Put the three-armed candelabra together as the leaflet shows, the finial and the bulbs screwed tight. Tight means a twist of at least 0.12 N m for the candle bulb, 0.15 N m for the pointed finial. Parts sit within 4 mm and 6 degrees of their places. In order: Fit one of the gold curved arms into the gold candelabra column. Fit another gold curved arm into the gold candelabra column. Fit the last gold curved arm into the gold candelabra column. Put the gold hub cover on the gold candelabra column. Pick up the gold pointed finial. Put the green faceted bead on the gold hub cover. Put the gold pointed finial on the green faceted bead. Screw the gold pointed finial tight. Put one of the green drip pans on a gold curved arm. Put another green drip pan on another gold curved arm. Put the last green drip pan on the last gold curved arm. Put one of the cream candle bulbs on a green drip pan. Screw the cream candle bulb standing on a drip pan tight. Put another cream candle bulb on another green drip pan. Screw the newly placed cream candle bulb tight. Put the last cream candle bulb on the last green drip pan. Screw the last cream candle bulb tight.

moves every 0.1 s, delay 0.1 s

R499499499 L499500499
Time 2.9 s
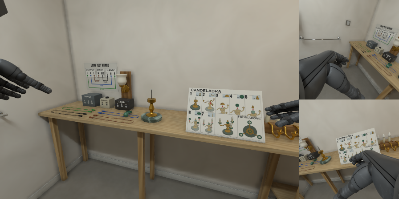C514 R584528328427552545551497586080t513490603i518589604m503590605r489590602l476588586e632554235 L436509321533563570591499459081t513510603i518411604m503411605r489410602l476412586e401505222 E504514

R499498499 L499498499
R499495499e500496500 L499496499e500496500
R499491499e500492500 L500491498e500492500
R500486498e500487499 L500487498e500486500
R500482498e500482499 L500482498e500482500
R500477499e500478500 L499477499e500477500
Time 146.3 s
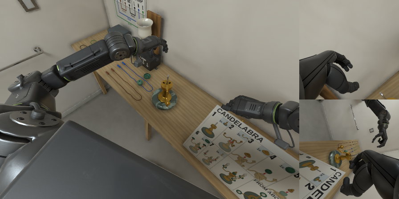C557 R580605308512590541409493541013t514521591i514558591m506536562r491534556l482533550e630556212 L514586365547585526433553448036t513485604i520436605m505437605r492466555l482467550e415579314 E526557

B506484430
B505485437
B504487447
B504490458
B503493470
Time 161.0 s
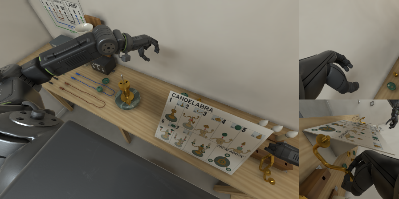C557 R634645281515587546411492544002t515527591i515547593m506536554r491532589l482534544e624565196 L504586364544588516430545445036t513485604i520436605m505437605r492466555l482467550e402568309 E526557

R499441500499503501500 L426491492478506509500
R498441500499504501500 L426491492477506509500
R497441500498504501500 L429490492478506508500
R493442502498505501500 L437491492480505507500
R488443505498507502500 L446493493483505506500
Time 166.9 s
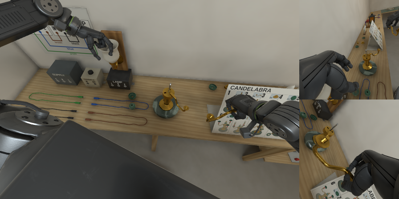C557 R580605308521597512470495595002t515527591i515547593m506536554r491533589l482534544e626579222 L457581357525590465418500443036t513485604i520436605m505436605r492466555l482467550e393540295 E526557

B486543479
R501499498500500501500 B488537482
B490531485
B492525487
B494519490
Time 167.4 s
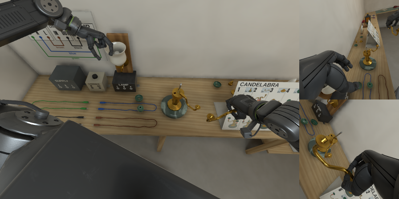C557 R581605308521597512470495595002t515527591i515547593m506536554r491533589l482534544e625578222 L457581357525590465418500443036t513485604i520436605m505436605r492466555l482467550e392540295 E526557

B496513494
B498507497
hold
hold
hold
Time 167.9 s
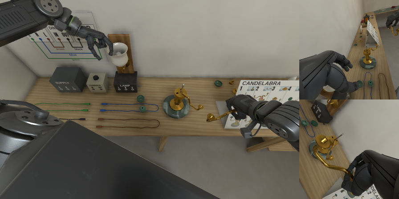C557 R581606308520597512470495595002t515527591i515547593m506536554r491533589l482534544e623578221 L457581357525590465418500443036t513485604i520436605m505436605r492466555l482467550e391540296 E526557

hold
hold
hold
hold
hold
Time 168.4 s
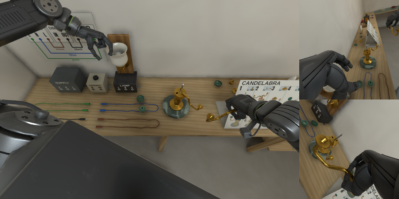C557 R580606308520597512470495595002t515527591i515547593m506536554r491533589l482534544e623578221 L457581357524590465418500443036t513485604i520436605m505436605r492466555l482467550e390540296 E526557

R495495503e500497510
R489490508e500494520
R479484517e499490535
R471482524e496487547
R463482531e493482557
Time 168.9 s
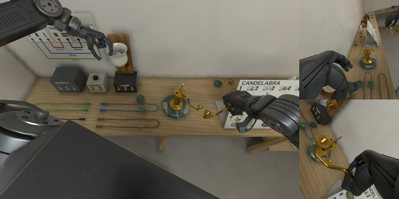C557 R576603311520597512470495595002t515527591i515547593m506536554r491533589l482534544e622577227 L457581357524591465418500443036t513485604i520436605m505436605r492466555l482467550e390540296 E526557

R458484535e489477562
R456488537e484471564
R455491538e481466562
R454496538e477463559
R454500538e472462556
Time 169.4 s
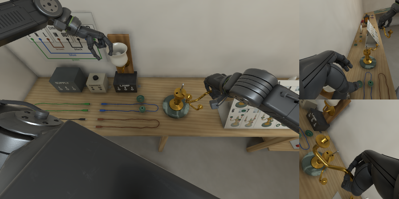C557 R561598324520597511470495595002t515527591i515547593m506536554r491533589l482534544e617568250 L457581357524591465418500443036t513485604i520436605m505436605r492466555l482467550e390540296 E526557

R455505538e467471551
R456509538e462485546
R457514537e458499541
R458519535
R461526532
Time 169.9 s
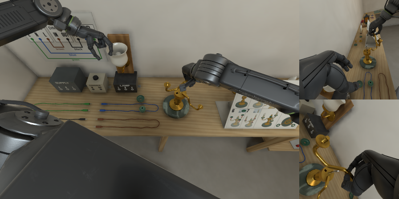C557 R543601340521597511471496595002t515527591i515547593m506536554r491533589l482534544e604558271 L457581357524591465418500443036t513485604i520436605m505436605r492466555l482467550e390540295 E526557

R465531529
R469536525
R474540521
R478542517
R481541514
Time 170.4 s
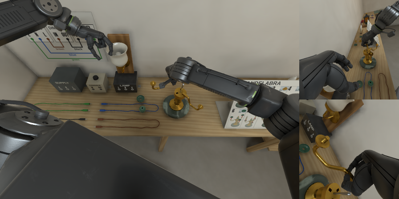C557 R528615353521597511471496595002t515528591i515547593m506536554r491533589l482534544e588565280 L457581357524591465418500443036t513485604i520436605m505436605r492466555l482467550e390540295 E526557

R486536510
R490528506
R494518503
hold
R500503499501500500500
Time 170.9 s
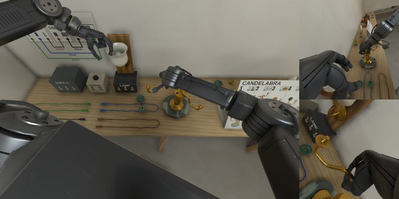C557 R523627357521597511470495595002t515528591i515547593m506536554r491533589l482534544e579572282 L457581357524590465418500443036t513485604i520436605m505436605r492466555l482467550e390540295 E526557

R501500498
hold
hold
R507500496
R514501494500501501500
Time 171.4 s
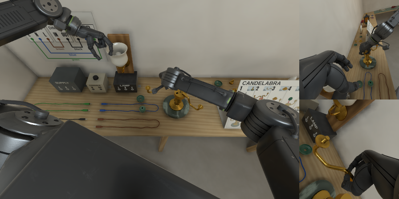C557 R522628357521597512470495595002t515528591i515547593m506536554r491533589l482534544e578573282 L457581357524590465418500443036t513485604i520436605m505436605r492466555l482467550e390540295 E526557

R522503491499501501500
R527504489499502501500
R529506488
R527508488499502501500
R520511491
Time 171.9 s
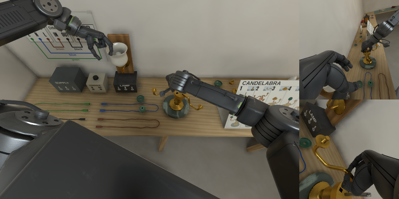C557 R532630354520597511472495596002t515528591i515547593m506536554r491533589l482534544e585574279 L457581357524590465418500443036t513485604i520436605m505436605r492466555l482467550e390540295 E526557

R513512494
R506509496499500500500
R503505497
hold
hold
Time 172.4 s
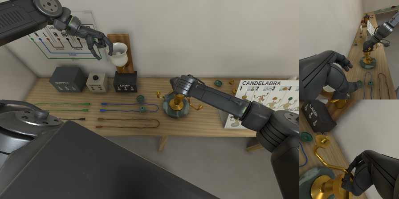C557 R536634353520597510473496596002t515528591i515547593m506536554r491533589l482534544e589576276 L457581357524590465418500443036t513485604i520436605m505436605r492466555l482467550e390540295 E526557

hold
R502502499
R502504500500499501500
R502506500500499502500
R501506500
R501506499500500502500
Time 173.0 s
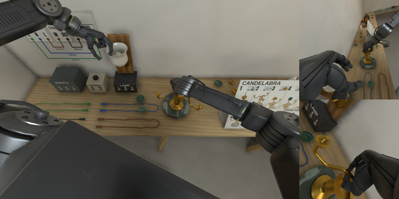C557 R536635353519598509472496596002t515528591i515547593m506536554r491533589l482534544e589577276 L457581357524590465418500443036t513485604i520436605m505436605r492466555l482467550e390540295 E526557

R501505499500500502500
R501505498500500503500
R501505498
R501506499499500502500
R501506499499500502500
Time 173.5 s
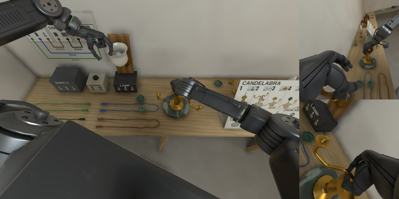C557 R536638353517598509472496596002t515528591i515547593m506536554r491533589l482534544e589578275 L457581357524590465418500443036t513485604i520436605m505436605r492466555l482467550e390540295 E526557

R501505499499500503500
R501505498
hold
Ri501492495r500497498
R501501499i501493496r500496496
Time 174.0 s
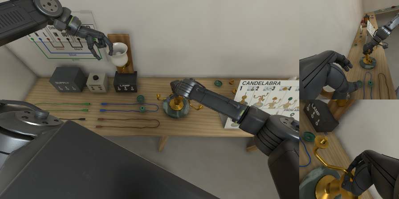C557 R536640353515599508472496596002t515527591i515547593m506536554r491533589l482534544e588580274 L457581357525590465418500443036t513485604i520436605m505436605r492466555l482467550e390540296 E526557

Rr500495496
Rr501496497
Rr501500501
Rt501506497i501496498r500501501
Rt500500501i500499500
Rt500499500i500501500
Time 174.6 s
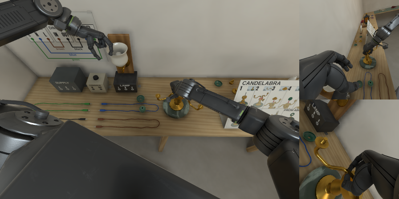C557 R536640353515599508472496596001t515528590i515548593m506536554r492528585l482534544e588580275 L457581357525590465418500443036t513485604i520436605m505436605r492466555l482467550e390540296 E526557

Rt500498500i500502500
Rt500498499i500503499
Rt500497500i500503500r500500498
Rt499492500i499508499m500500504r500498487l500500503
Rt499494500i499507499m500500505r500500480l500499503
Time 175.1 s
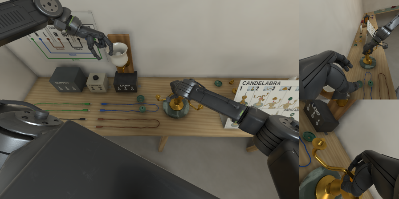C557 R536640353515599508472496596006t516525590i515551593m506536554r491529585l482534544e588580274 L457581357525590465418500443036t513485604i520436605m505436605r492466555l482467550e390540296 E526557

Rt499498500m500500505r500503478l500499504
Ri500501499m500500505r501505484l500499504
R501496498r501503492l500500504
R500491498l500500503e502493502
R499483497r500502498l500500501
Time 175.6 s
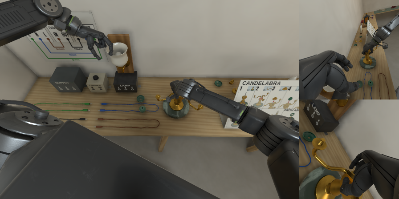C557 R536640353515599508472496596013t515521591i514558592m506536561r492532558l482532550e588580274 L457581357524590465418500443036t513485604i520436605m505436605r492466555l482467550e390540296 E526557

R498475497
R496469496r500501499
R495465496r500501499
R495467495
R496472496
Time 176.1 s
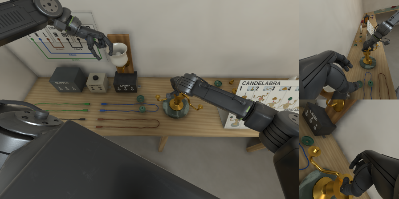C557 R535632353514599508473496596013t515521591i514558592m506536562r492533556l482532551e590575275 L457581357524590465418500443036t513485604i520436605m505436605r492466555l482467550e390540295 E526557

R498480497
hold
R500494498
hold
hold
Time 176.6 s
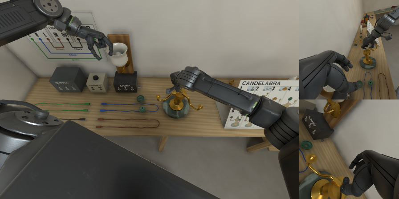C557 R534623352514599508472496596013t514521591i514558592m506536562r492534556l482532551e591572276 L457581357524590465418500443036t513485604i520436605m505436605r492466555l482467550e390540295 E526557

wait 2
Lt500503501i500496501m500503499
Lt500510501i498488501m499516489
Lt500519500i496480500m499523476
Lt500522499i496480498m500522463
Lt500517498i495487497m501510471
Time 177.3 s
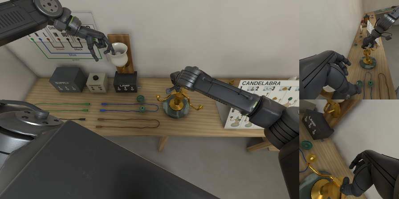C557 R534623352514599508472496596013t514521591i514558592m506536562r492534556l482532551e591572276 L457581357524590465418500443048t513498605i517420607m504456588r492466555l482467550e390540295 E526557

Lm501504482
hold
Lm500501497
hold
R501498498
R503492497
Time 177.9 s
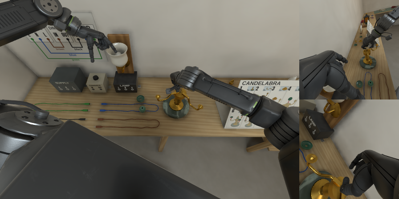C557 R534623352514599508472496596013t514521591i514558592m506536562r492534556l482532551e591572276 L457581357524590465418500443061t513511603i513411604m505463563r492466555l482467550e390540295 E526557

R505484495500500501500e507489500
R509473492500501502500
R512463489499501503500
R517451486499501503500
R520442483498501504500
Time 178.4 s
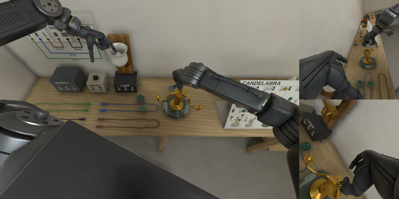C557 R536616350512599508473496596013t514521591i514558592m506536562r492534556l482532551e595568275 L457581357525590465418500443061t513511603i513411604m505463563r492466555l482467550e390540295 E526557

R526437478498501505500
R532435474498502506500e534468477
R539439468498502507500
R545445463497502508500
R551453459497502509500
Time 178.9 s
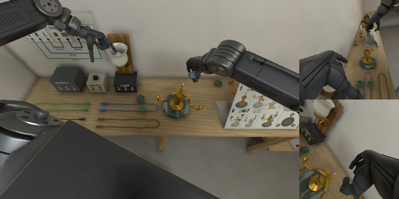C557 R546593342506600506476496597013t514521591i514558592m506536562r492534556l482532551e608557267 L457581357525590465418500443061t513511603i513411604m505463563r492466555l482467550e390540295 E526557

R555461456496503509500
R558468453497503509500
R560474452496503509500e532490433
R561479450497503509500
R562483450497503510500
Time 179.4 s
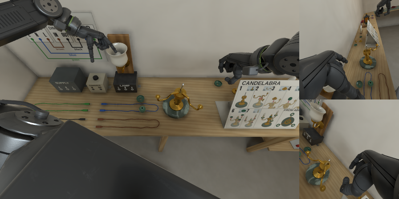C557 R567577325493600502480496598013t514521591i514558592m506536562r492534556l482532551e623552245 L457581357525590465418500443061t513511603i513411604m505463563r492466555l482467550e390540296 E526557

R562487449497503510500
R563492449497503510500
R563496449497503510500
R563500449497503510500
R562504450497503510500
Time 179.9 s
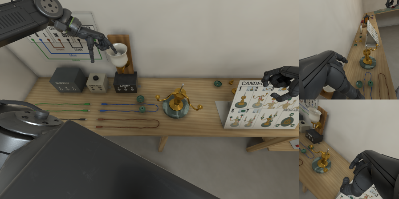C557 R592573306480598499484498599013t514521591i514558592m506536562r492534556l482532551e630550215 L457582357525590465418500443061t513511603i513411604m505463563r492466555l482467550e390540296 E526557

R561507451497503510500
R559510453498503510500
R556513456498503510500
R549515461498503509500
R541515467498503508500
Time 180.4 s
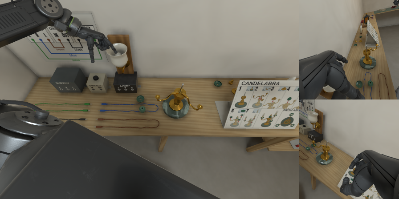C557 R616576287466594497489499599013t514521591i514558592m506536562r492534556l482532551e626546193 L457582357525590465418500443061t513511603i513411604m505463563r492466555l482467550e390540296 E526557

R531514474498502506500
R522511481499501504500
R513507488
hold
hold
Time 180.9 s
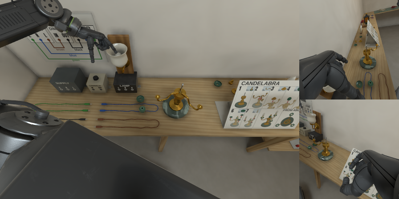C557 R628581278458591497491500600013t514521591i514558592m506536562r492534556l482532551e624545187 L457582358524591465418500443061t513511603i513411604m505463563r492466555l482467550e390540296 E526557

hold
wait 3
R498499499
hold
hold
R499500499
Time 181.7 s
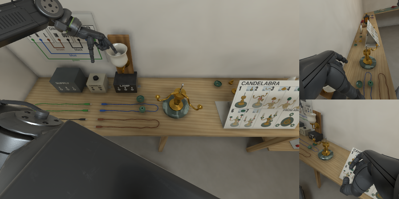C557 R628582277458591496491500600013t514521591i514558592m506536562r492534556l482532551e624545187 L457582357524591465418500443061t513511603i513411604m505463563r492466555l482467550e390540296 E526557

hold
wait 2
B500499500
B502496500
R500499499 B505491500
B508486500
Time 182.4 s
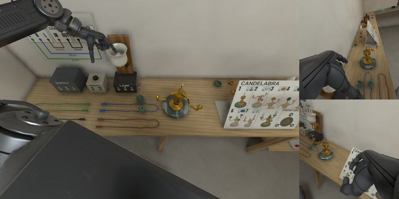C557 R629581277458591496491500600013t514521591i514558592m506536562r492534556l482532551e625545187 L457582358525590465418500443061t513511603i513411604m505463563r492466555l482467550e390540296 E526557

B510480499
B513474499
B516469499
B518465500
B520461500
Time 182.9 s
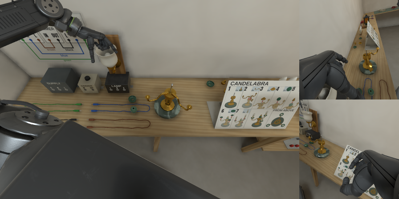C557 R629581277458591496491500600013t514521591i514558592m506536562r492534556l482532551e623545187 L457582358525590465418500443061t513511603i513411604m505463563r492466555l482467550e388541296 E526557

B523456499
B525452499
B526448499
B528445499
B530442499
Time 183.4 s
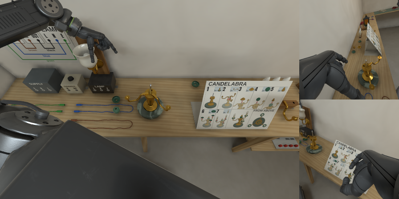C557 R629581277458591496491500600013t514521591i514558592m506536562r492534556l482532551e621545187 L457582358525590465418500443061t513511603i513411604m505463563r492466555l482467550e387541296 E526557

B531439499
B532437498
B533436498
B534435499
B534434499
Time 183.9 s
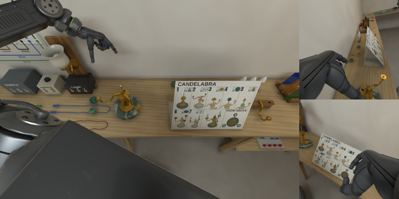C557 R628582277458591496491500600013t514521591i514558592m506536562r492534556l482532551e620545187 L457582358524591465418500443061t513511603i513411604m505463563r492466555l482467550e386540296 E526557

B534433499
B534433498
B534434499
B534435499
B533436499
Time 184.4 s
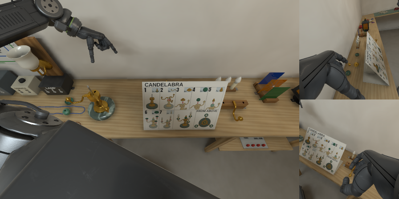C557 R628582277458591496491500600013t514521591i514558592m506536562r492534556l482532551e620545186 L457582357524591465418500443061t513511603i513411604m505463563r492466555l482467550e386540296 E526557

B531438498
B530441499
B529444499
B528447499
B526450499
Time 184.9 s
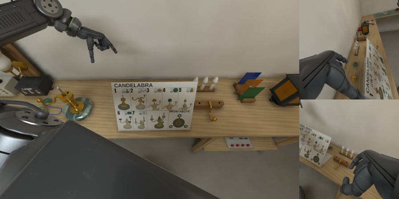C557 R628582277458591496491500600013t514521591i514558592m506536562r492534556l482532551e620545187 L456581357524591465418500443061t513511603i513411604m505463563r492466555l482467550e386540296 E526557

B524454499
B521458499
B519463499
B517468499
B514473499
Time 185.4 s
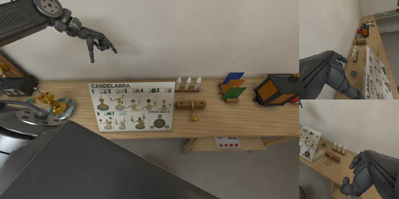C557 R628582277458591496491500600013t514521591i514558592m506536562r492534556l482532551e621545186 L456581357524591465418500443061t513511603i513411604m505463563r492466555l482467550e387540296 E526557

B511477500
B509482500
B506488500
B503494500
hold
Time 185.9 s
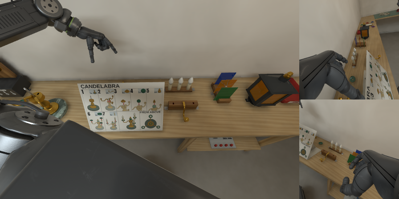C557 R628582277458591496491500600013t514521591i514558592m506536562r492534556l482532551e623545186 L456581357524591465418500443061t513511603i513411604m505463563r492466555l482467550e388540296 E526557

hold
hold
hold
hold
hold
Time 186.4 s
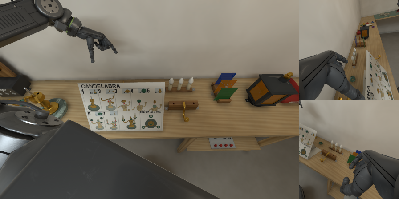C557 R628581277458591496491500600013t514521591i514558592m506536562r492534556l482532551e625545187 L457582357525590465418500443061t513511603i513411604m505463563r492466555l482467550e390540296 E526557

hold
hold
hold
hold
hold
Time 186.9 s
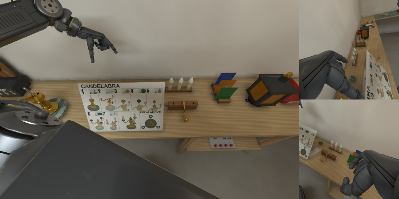C557 R628582277458591496491500600013t514521591i514558592m506536562r492534556l482532551e624545187 L457582357524591465418500443061t513511603i513411604m505463563r492466555l482467550e390540296 E526557

L507496497502501501500t500496501i500508500
L515491496505503502500t500491501i500515492
L526486493508506504500t500488497i500516488
L536483491511508505500t500487490i500512488
L549483488514509506500t500488487i501510494
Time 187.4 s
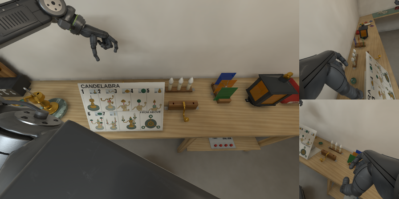C557 R628582277458591496491500600013t514521591i514558592m506536562r492534556l482532551e624545187 L462579356520593469416501446042t513500603i513429595m505463563r492466555l482467550e390542297 E526557

L560483486517510507500t500490489i501511498e528547535
L569484485519511507500t500489494i500505499e537537542
L575487484520512507500t501490498i500505500e544521546
L578493483521512506500t500495499i500503500e545507544
L578501481521513505500e545496541
